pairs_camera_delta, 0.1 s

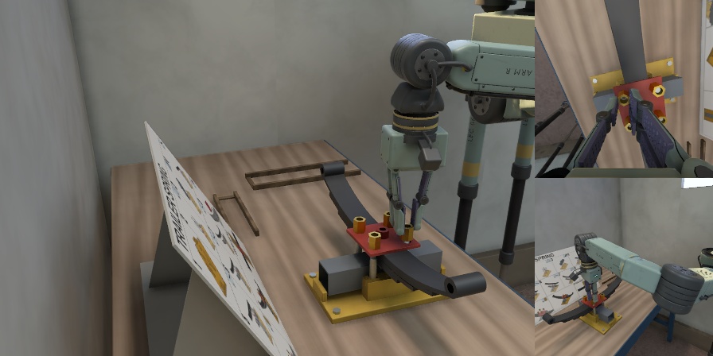R 219 64 801, 3 93 38, -100 4 -3, 17. Base. Camera 515, -3 -92 -39

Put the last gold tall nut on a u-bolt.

position x=+3 y=+0 z=+0 rotation rx=+0.7 ry=+24.9 rz=+10.0 grip=-8 | base forward=+0 left=+0 turn_left=+0.0
